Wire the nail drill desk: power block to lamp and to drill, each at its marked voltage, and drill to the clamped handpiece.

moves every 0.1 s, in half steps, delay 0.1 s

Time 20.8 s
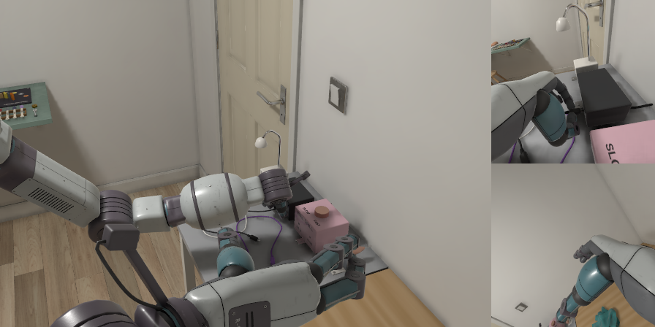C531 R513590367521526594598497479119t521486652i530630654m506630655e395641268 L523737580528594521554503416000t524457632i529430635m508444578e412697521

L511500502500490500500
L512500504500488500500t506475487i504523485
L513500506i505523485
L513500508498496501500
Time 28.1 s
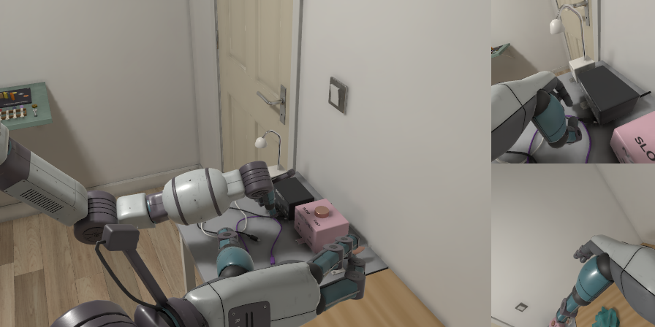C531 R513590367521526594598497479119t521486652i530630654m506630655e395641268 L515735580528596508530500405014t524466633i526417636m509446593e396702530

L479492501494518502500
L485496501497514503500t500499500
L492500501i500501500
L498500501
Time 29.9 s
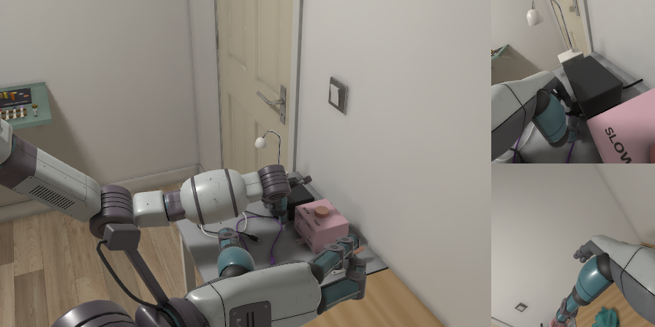C531 R513590367521526594598497479119t521486652i530630654m506630655e395641268 L525744579520598505536498407012t524465633i526419635m509446593e411695525

L494508500502514499500
L486504503502526499500
L479502506500532500500e440518534
L479500506500532500500
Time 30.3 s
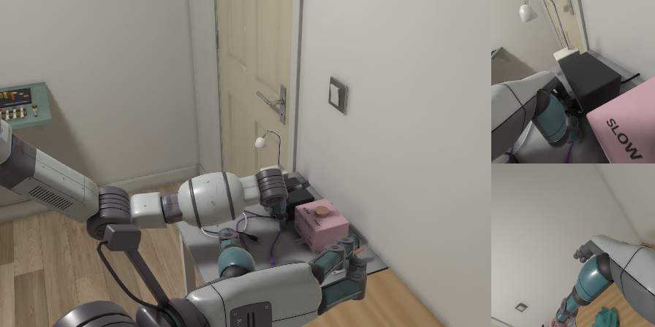C531 R513590367521526594598497479119t521486652i530630654m506630655e395641268 L524745579520598504527499404012t524465633i526419635m509446593e407697527

L480500505499528498500
L484502502499522498500
L494500502500512500500
L506500500
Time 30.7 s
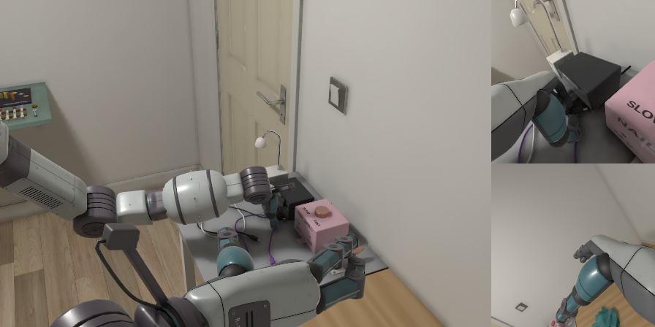C531 R513590367521526594598497479119t521486652i530630654m506630655e395641268 L520745580521598500506499400012t524465633i526419635m509446593e396700533

L515504499
L515506499
L510504499
L504502499
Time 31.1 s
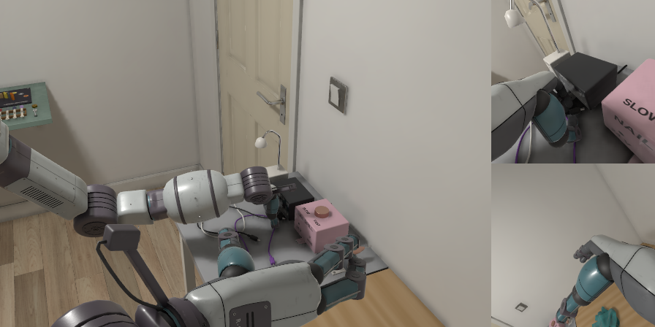C531 R513590367521526594598497479119t521486652i530630654m506630655e395641268 L522746580521598500505499400011t524465633i526419635m509446593e398699533

hold
hold
L494500500498502501500
L485498501
L482498502500502500500
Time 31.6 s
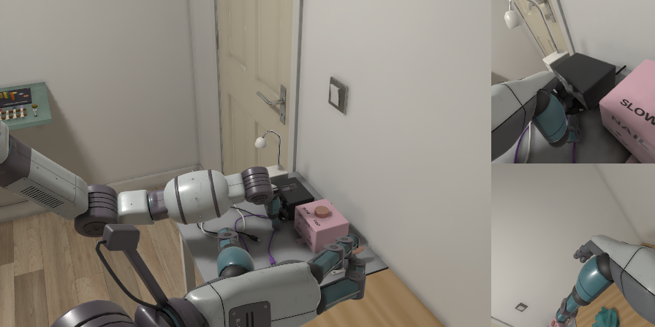C531 R513590367521526594598497479119t521486652i530630654m506630655e395641268 L522746580521598499505498400012t524465633i526419635m509446593e398699533

L485498501
L496502499
L506504500
hold
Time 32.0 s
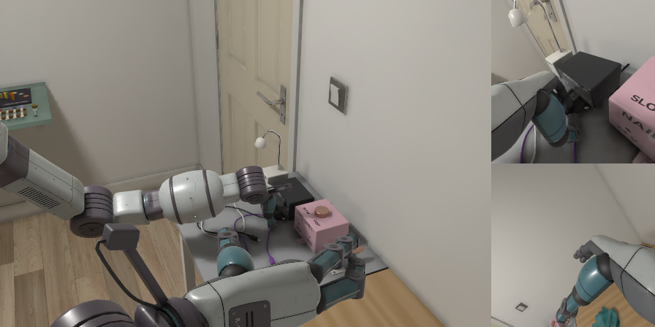C531 R513590367521526594598497479119t521486652i530630654m506630655e395641268 L519745580521598499504498400012t524465633i526419635m509446593e395700533

hold
L500504500
Lt501500500
Li500502500
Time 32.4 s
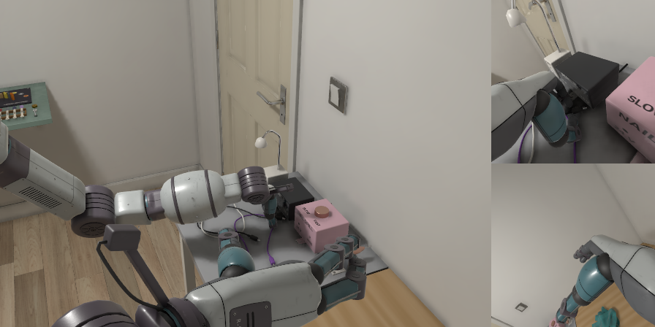C531 R513590367521526594598497479119t521486652i530630654m506630655e395641268 L520746580521598499504498400012t524465633i526419635m509446593e396700533

L503504501t500496500i500505500
L505506502
Li501505500
Li500505500
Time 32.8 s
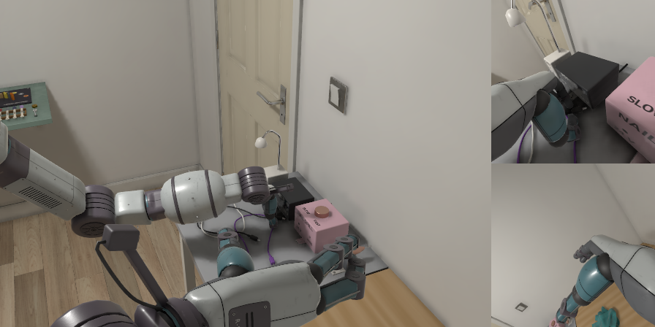C531 R513590367521526594598497479119t521486652i530630654m506630655e395641268 L521746580521598499504498400007t524462633i526424635m509446593e396700533

Lt500498500
Lt500497500i500505500
Lt500497500i500505500
Lt500496500i500502500
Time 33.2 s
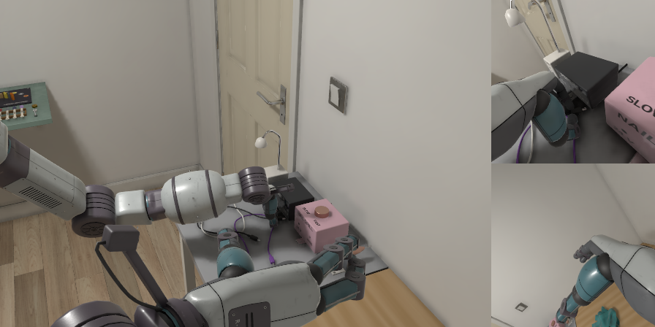C531 R513590367521526594598497479119t521486652i530630654m506630655e395641268 L521746580521598499504498400003t524460633i527428635m509446593e396700533

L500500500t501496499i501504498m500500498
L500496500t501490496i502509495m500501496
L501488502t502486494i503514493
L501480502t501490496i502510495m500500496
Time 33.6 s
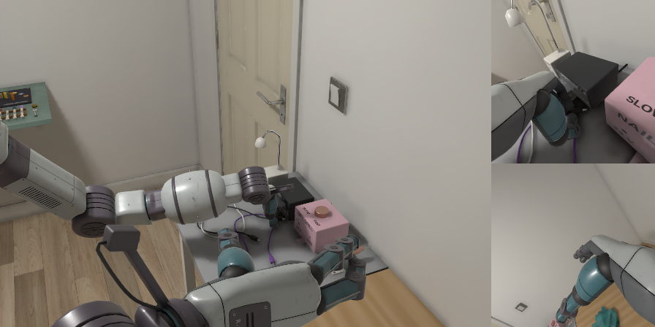C531 R513590367521526594598497479119t521486652i530630654m506630655e395641268 L520745580521598499504498400000t524458632i528430635m509446590e396700533

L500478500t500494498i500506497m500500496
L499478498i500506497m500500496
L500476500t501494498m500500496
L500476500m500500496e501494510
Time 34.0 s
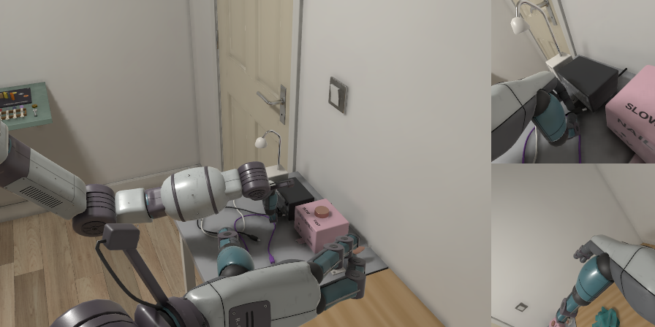C531 R513590367521526594598497479119t521486652i530630654m506630655e395641268 L520741580521598499504498400000t523458633i527430635m509447586e397699534

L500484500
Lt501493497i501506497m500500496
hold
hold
